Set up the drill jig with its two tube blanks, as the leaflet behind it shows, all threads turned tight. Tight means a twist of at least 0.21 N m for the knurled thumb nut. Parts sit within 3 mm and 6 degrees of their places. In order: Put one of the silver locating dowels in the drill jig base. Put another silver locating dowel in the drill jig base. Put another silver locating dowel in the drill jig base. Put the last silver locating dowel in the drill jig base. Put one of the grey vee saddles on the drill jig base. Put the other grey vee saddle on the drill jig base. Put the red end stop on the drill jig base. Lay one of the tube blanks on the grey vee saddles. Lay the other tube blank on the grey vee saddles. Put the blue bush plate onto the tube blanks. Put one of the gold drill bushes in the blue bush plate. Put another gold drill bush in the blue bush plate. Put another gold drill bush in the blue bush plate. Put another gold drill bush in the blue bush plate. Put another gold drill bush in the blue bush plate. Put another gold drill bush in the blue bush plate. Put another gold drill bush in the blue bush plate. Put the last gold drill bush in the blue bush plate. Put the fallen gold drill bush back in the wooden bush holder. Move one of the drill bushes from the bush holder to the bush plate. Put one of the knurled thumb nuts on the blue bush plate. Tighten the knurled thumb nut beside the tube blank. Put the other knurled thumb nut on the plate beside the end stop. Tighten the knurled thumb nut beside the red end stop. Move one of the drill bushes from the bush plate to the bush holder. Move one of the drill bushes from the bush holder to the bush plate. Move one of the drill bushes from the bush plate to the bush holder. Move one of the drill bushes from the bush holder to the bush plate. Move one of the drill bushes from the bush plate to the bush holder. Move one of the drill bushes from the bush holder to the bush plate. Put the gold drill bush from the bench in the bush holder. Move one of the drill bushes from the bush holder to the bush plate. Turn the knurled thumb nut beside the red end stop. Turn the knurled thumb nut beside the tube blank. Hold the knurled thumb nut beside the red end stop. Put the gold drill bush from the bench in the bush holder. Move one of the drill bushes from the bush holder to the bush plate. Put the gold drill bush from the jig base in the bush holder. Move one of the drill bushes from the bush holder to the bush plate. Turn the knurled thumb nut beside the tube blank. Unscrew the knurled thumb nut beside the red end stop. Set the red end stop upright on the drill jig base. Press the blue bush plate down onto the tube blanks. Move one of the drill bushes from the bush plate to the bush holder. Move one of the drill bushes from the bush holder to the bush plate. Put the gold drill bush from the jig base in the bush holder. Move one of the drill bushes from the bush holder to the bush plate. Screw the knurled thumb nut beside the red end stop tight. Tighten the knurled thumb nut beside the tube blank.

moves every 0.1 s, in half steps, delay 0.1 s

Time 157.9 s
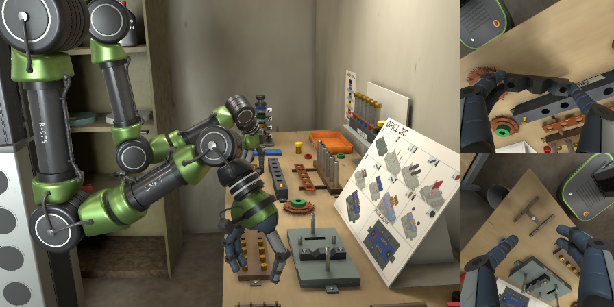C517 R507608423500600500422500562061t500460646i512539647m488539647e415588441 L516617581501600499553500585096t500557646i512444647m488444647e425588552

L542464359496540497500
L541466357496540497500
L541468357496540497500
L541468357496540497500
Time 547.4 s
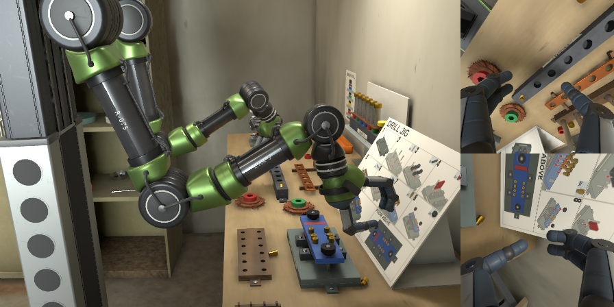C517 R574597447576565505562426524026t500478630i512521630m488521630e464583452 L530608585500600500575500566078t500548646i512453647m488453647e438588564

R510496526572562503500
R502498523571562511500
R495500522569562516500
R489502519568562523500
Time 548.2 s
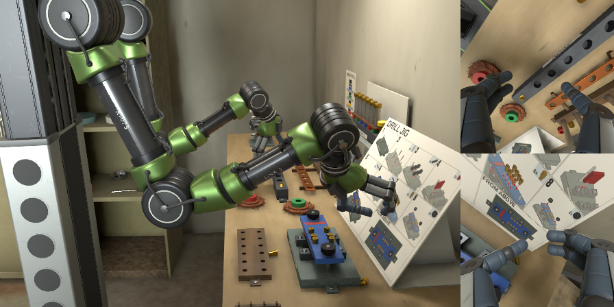C517 R574597453568574505556453432026t500478630i512521630m488521630e467582449 L530608585500600500575500566078t500548646i512453647m488453647e438588564

R457516494549564548500
R451520485541566554500
R443526478534568557500
R439528474525568559500
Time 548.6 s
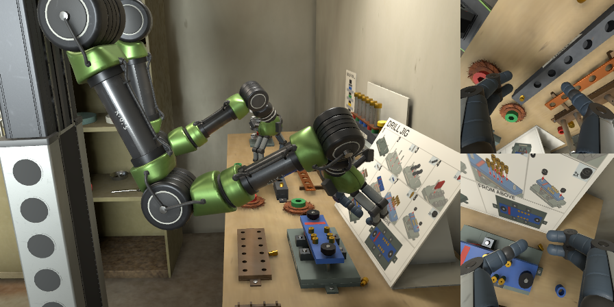C517 R567601452549587505536485408026t500478630i512521630m488521630e467582447 L530608585500600500575500566078t500548646i512453647m488453647e438588564

R433532470519570559500
R431532471511570561500
R434534472506568559500
R458532476501562548500
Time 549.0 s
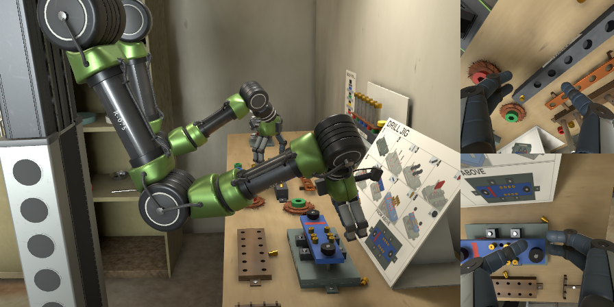C517 R557606447520598502502502400026t500478630i512521630m488521630e467582446 L530608585500600500575500566078t500548646i512453647m488453647e438588564

R489534481499554536500
R534542484499538521500
R567554486
R576564488
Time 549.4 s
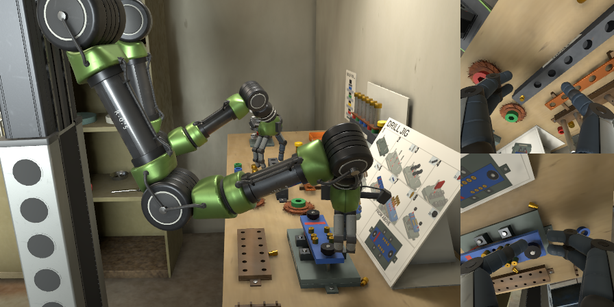C517 R555612444501600500475500403026t500478630i512521630m488521630e468581445 L530608585500600500575500566078t500548646i512453647m488453647e438588564

R566570491
R544564495
R522554496
R508534498
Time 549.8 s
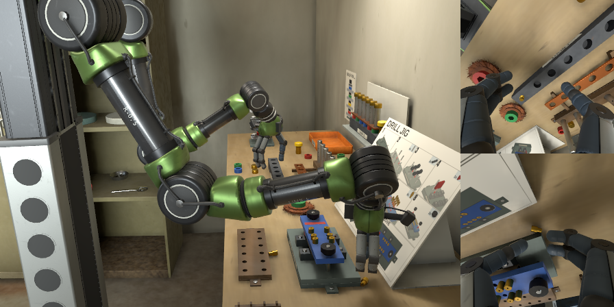C517 R565622443500600500472500404026t500478630i512521630m488521630e476577444 L530609585500600500575500566078t500548646i512453647m488453647e438588564

hold
R500506500
hold
hold
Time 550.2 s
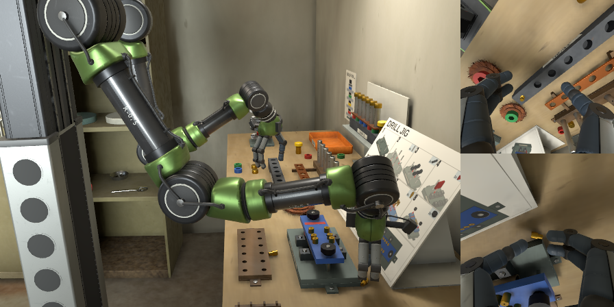C517 R566626443500600500473500404026t500478630i512521630m488521630e477577444 L530608585500600500575500566078t500548646i512453647m488453647e438588564

hold
R498506501
R498516501
R498524501
R498528501
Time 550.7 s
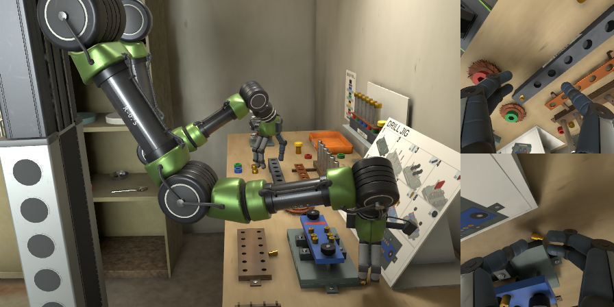C517 R566626443500600500473500404026t500478630i512521630m488521630e477577444 L530608585500600500575500566078t500548646i512453647m488453647e438588564

R498528501
R497526499
R497520499
R497512499
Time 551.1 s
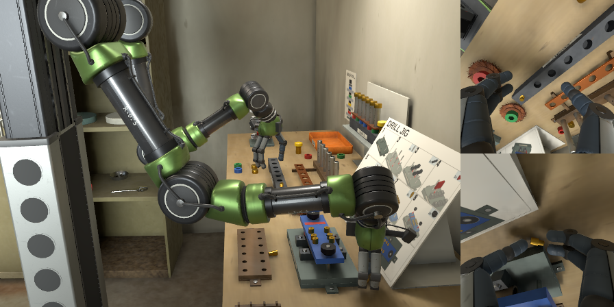C517 R566631443500600500473500404026t500478630i512521630m488521630e476577444 L530608585500600500575500566078t500548646i512453647m488453647e438588564

R498506501
hold
hold
hold
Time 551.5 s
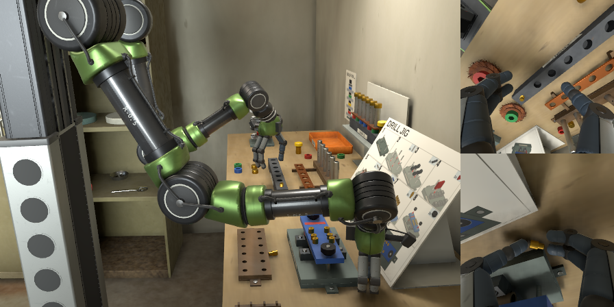C517 R566633443500600500473500404026t500478630i512521630m488521630e476577444 L530608585500600500575500566078t500548646i512453647m488453647e438588564

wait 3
R497500499
hold
hold
R498500501
hold
hold
Rt500505499i500495500m500495500
hold
Rt500505500m500495500
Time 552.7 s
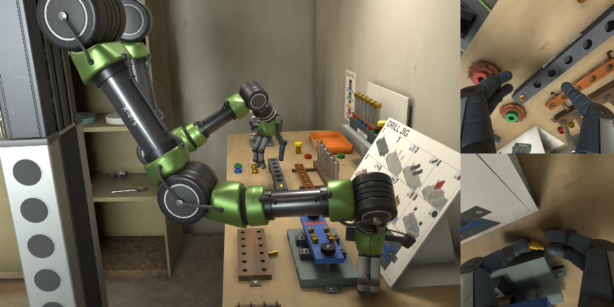C517 R566633443500600500473500404024t500479630i512520630m488520630e476577444 L530608585500600500575500566078t500548646i512453647m488453647e438588564

Rt500505500i500495500m500495500
Rt500499500m500501500
Ri500495501m500501500
R497500499i500495500
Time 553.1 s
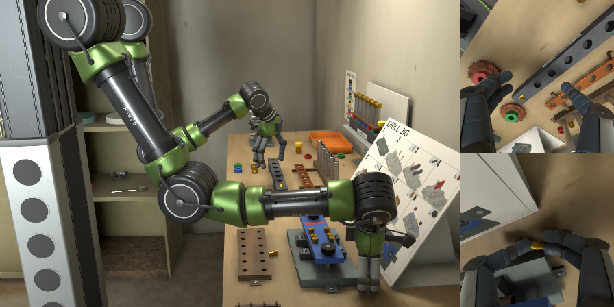C517 R566633443500600500473500404016t500483630i512514630m488517631e476577444 L530608585500600500575500566078t500548646i512453647m488453647e438588564

Ri500495500
R498502501i500495500
Ri500495500
Ri500500499m500499500
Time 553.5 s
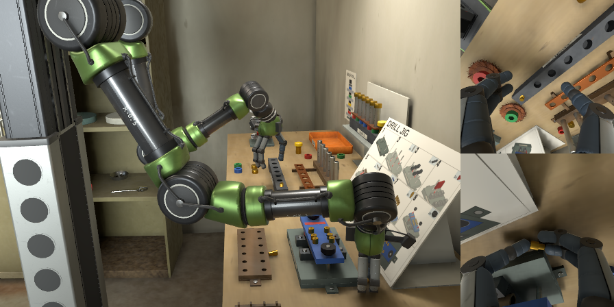C517 R566633443500600500473500404015t500481629i512509631m488518631e476577444 L530608585500600500575500566078t500548646i512453647m488453647e438588564

Rt500503499i500499499m500497499
Rt500504499i500499499m500496499
hold
hold
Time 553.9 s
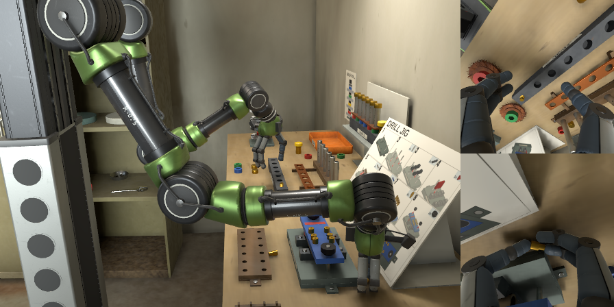C517 R566634443500600500473500404013t500482629i512507630m488517631e476577444 L530608585500600500575500566078t500548646i512453647m488453647e438588564

hold
R497500499m500496498
hold
hold
hold
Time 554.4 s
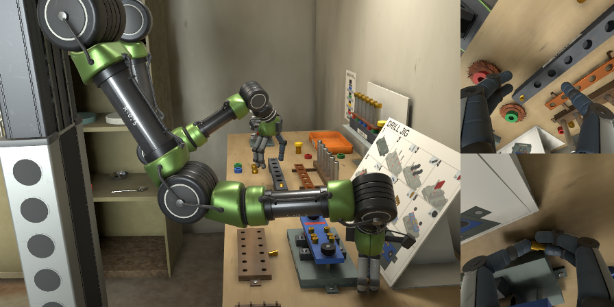C517 R566634443500600500473500404011t500483629i512506630m488517631e476577444 L530608585500600500575500566078t500548646i512453647m488453647e438588564

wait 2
R497492499
R497484499
R497478499
R498474501
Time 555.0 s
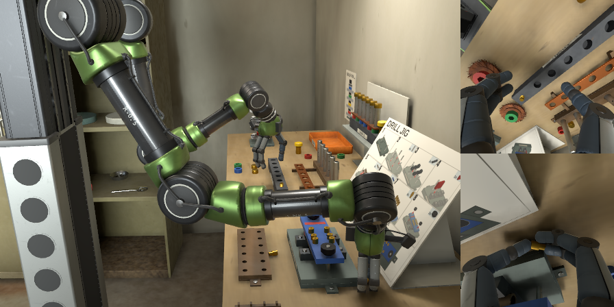C517 R566633443500600500473500404011t500483629i512506630m488517631e476577444 L530608585500600500575500566078t500548646i512453647m488453647e438588564

R498480501
hold
hold
hold
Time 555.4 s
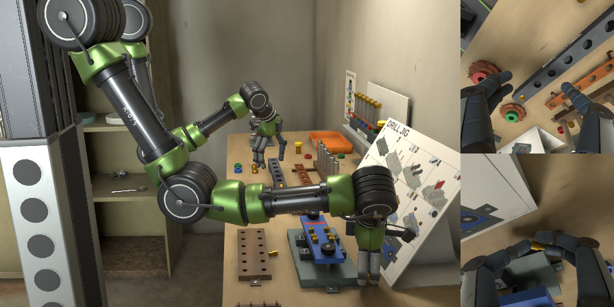C517 R566630443501600500473500404011t500483629i512506630m488517631e476577444 L530608585500600500575500566078t500548646i512453647m488453647e438588564

hold
hold
R498474501
R495446503
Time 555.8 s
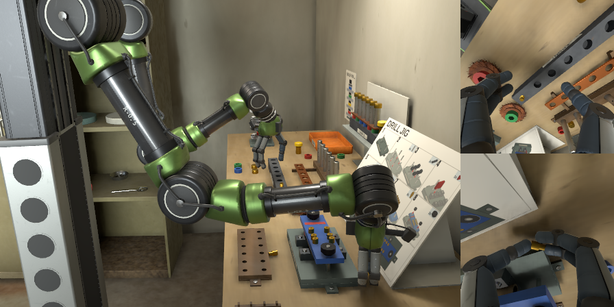C517 R566630443500600500473500404011t500483629i512506630m488517631e476577444 L530608585500600500575500566078t500548646i512453647m488453647e438588564

R477414508501502502500
R457394516501504502500
R426396526501506502500
R403406534500506500500
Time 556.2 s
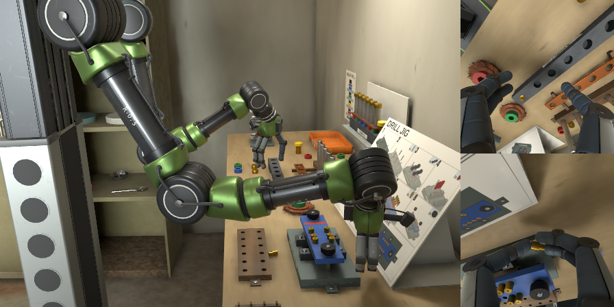C517 R565622443500600500472500404011t500483629i512506630m488517631e475578444 L530608585500600500575500566078t500548646i512453647m488453647e438588564

R383430542500506500500
R369452546500506500500
R362480550501506502500
R362502550501506502500
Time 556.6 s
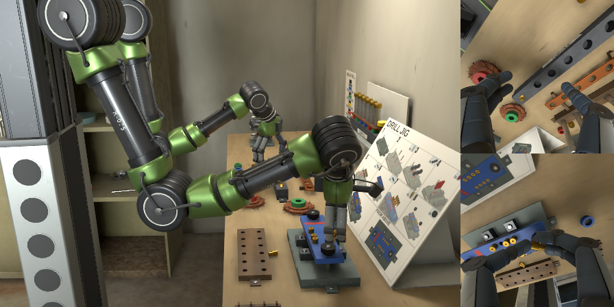C517 R548607449501600500469500405011t500483629i512506630m488517631e463583447 L530608585500600500575500566078t500548646i512453647m488453647e438588564

R369528546501506502500
R383550542501506502500
R407566533501506502500
R433572523501506502500
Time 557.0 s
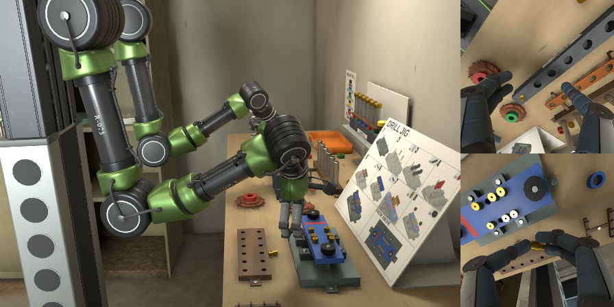C517 R528610457500600500466500406011t500483629i512506630m488517631e443588452 L530608585500600500575500566078t500548646i512453647m488453647e438588564

R458566513
R477554507
R488536503
hold
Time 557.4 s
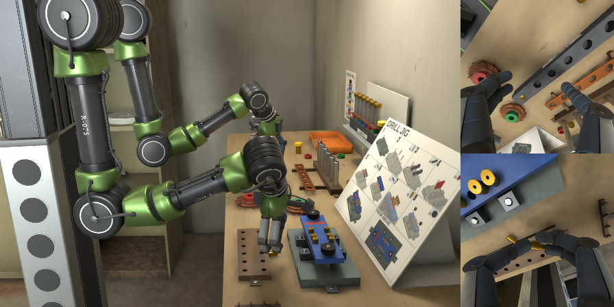C517 R520620460500600500463500407011t500483629i512506630m488517631e431588453 L530608585500600500575500566078t500548646i512453647m488453647e438588564

hold
hold
hold
hold
R499490498e502492499 L497490499e500492500
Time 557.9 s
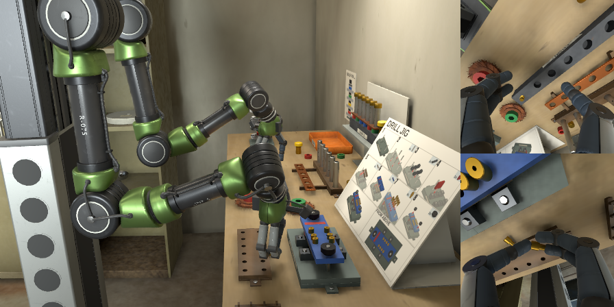C517 R519623460500600500463500407011t500483629i512506630m488517631e430588453 L530608585500600500575500566078t500548646i512453647m488453647e438588564

R499476498e502476499 L498476501e500476500
R499456498e502458499 L498456501e502458499
R498438501e502446499 L498438501e504446500
R498428501e504442500 L497428499e507440501
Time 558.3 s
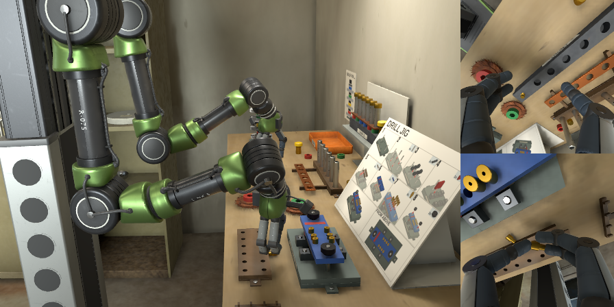C517 R520619460499600500463500407011t500483629i512506630m488517631e430586453 L530605585500600500575500566078t500548646i512453647m488453647e438585564

R498430501e502440499 L497430499e504440500
R498434501e502440499 L499434498e504440500
R497438499e500440500 L498440501e503440501
R497440499e500440500 L498440501e502440499
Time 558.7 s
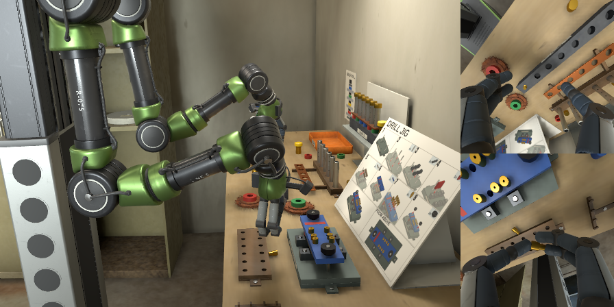C517 R519608460500600500463500407011t500483629i512506630m488517631e430576453 L530594585500600500575500566078t500548646i512453647m488453647e439576564

R497440499e500440500 L498440501e500440500
R497446499e498440501 L497446499e497440499
R498460501e498448501 L497460499e496448500
hold
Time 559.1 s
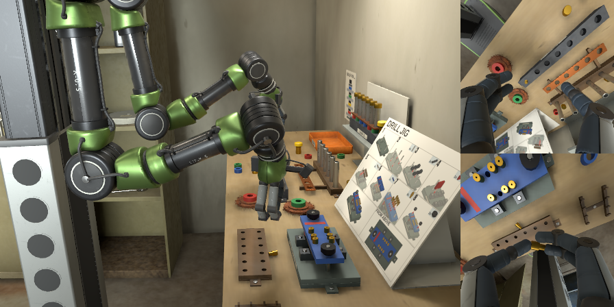C517 R519599460500600500463500407011t500483629i512506630m488517631e430567453 L530585585500600500575500566078t500548646i512453647m488453647e439567564

hold
hold
hold
hold
B492500500
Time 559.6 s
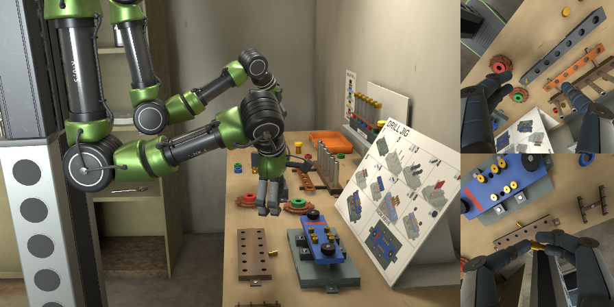C517 R519598460499600500463500407011t500483629i512506630m488517631e430563453 L530584585500600500575500566078t500548646i512453647m488453647e438563564

B477500500
B460500500
B452500500
R484492499 B454500500
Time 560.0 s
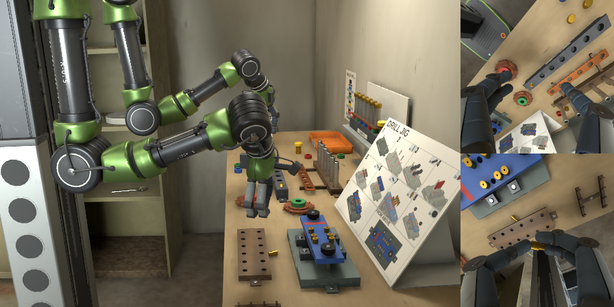C517 R510598460499600500463500407011t500483629i512506630m488517631e422563453 L521584585500600500575500566078t500548646i512453647m488453647e430563564

B465500500
B482500500
hold
hold
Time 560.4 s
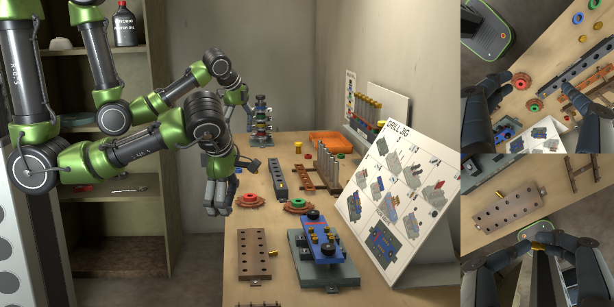C517 R494597459501600500463501407011t500483629i512506630m488517631e407563453 L504582584501600500575499566078t500548646i512453647m488453647e415563564

hold
hold
hold
hold
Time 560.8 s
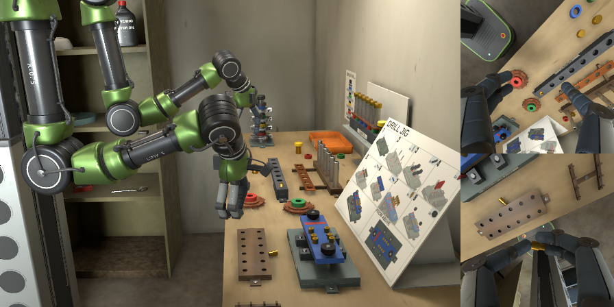C517 R499598460499600500463500407011t500483629i512506630m488517631e408563453 L509584585500600500575500566078t500548646i512453647m488453647e417563564

hold
hold
hold
hold
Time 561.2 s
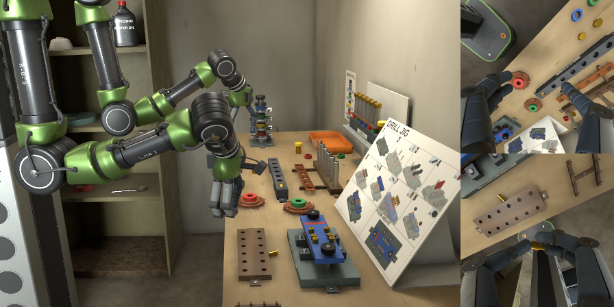C517 R497597459500600500463500407011t500483629i512506630m488517631e408563453 L507583584500600500575500566078t500548646i512453647m488453647e416563564

hold
hold
hold
R513512500
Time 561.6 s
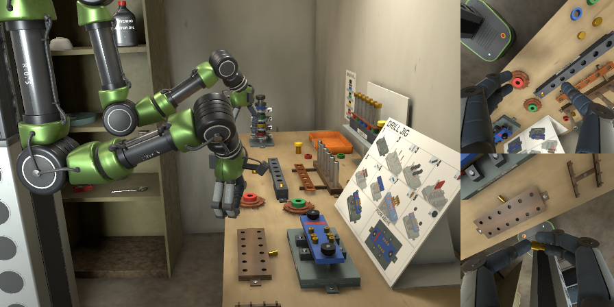C517 R497598460499600500463500407011t500483629i512506630m488517631e408563453 L508583584500600500575500566078t500548646i512453647m488453647e416563564

R531532501
R549562501
R557586500
R551602500499500498500
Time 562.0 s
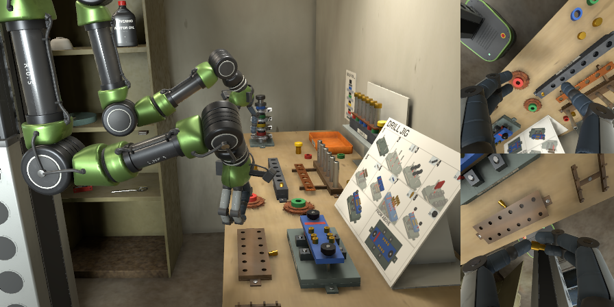C517 R502603460499600500463500407011t500483629i512506630m488517631e410563452 L508584584500600500575500566078t500548646i512453647m488453647e416563564

R540606501
R525600501
R513588500499502498500
R506570499
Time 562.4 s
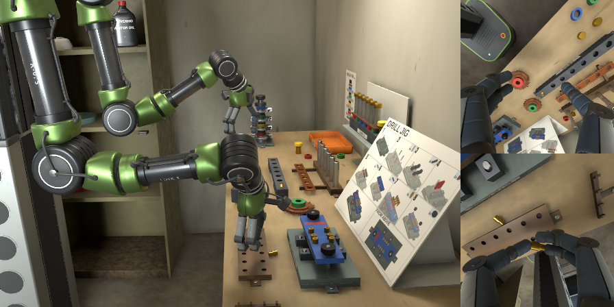C517 R508619460499600500463500407011t500483629i512506630m488517631e416563452 L508583584500600500575500566078t500548646i512453647m488453647e416563564

R502552499
R500530500
hold
R498504501
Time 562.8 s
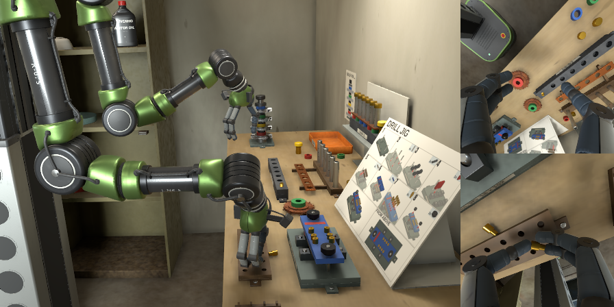C517 R509627460500600500462500407011t500483629i512506630m488517631e417563452 L508583584500600500575500566078t500548646i512453647m488453647e416563564

hold
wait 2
R499504498
R500508500
R500510500
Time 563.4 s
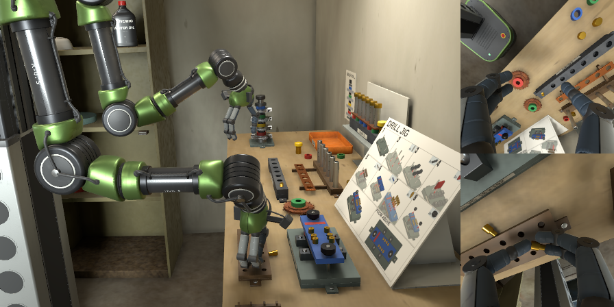C517 R509628460500600500462500407011t500483629i512506630m488517631e417563452 L508583584500600500575500566078t500548646i512453647m488453647e416563564

R501510502
hold
R498504501
hold
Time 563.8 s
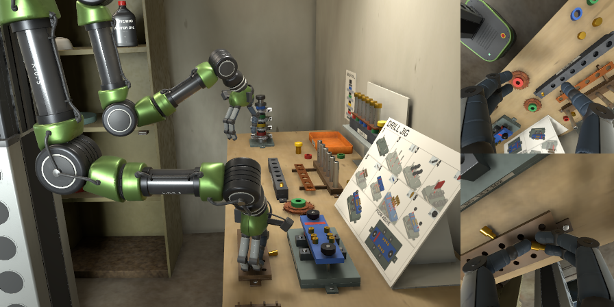C517 R510630460500600500462500407011t500483629i512506630m488517631e418563452 L508583584500600500575500566078t500548646i512453647m488453647e416563564

hold
Ri500499500m500498499
Rt500501500i500499500m500499500
Rt500499500i500501500m500501500
Rt500498500i500503500m500502500
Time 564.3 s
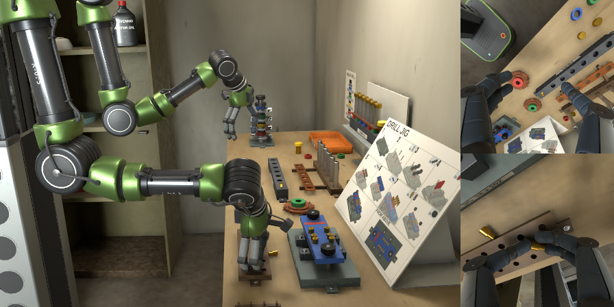C517 R510630460500600500462500407011t500483629i512505630m488517631e417563452 L508583584500600500575500566078t500548646i512453647m488453647e416563564

Rt500496500i500505500m500503500
Rt500495500i500505500m500504500
Ri500513501
Rm500501500
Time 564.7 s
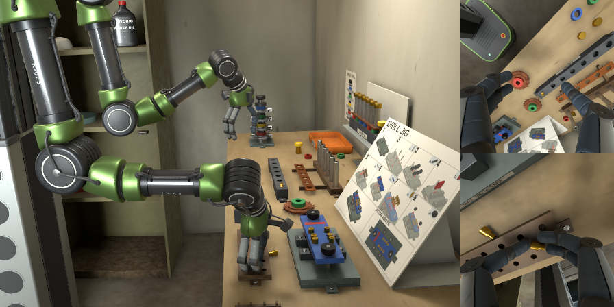C517 R510630460500600500462500407018t500479629i512510630m488520631e417563452 L508583584500600500575500566078t500548646i512453647m488453647e416563564

hold
Ri500504500
hold
hold
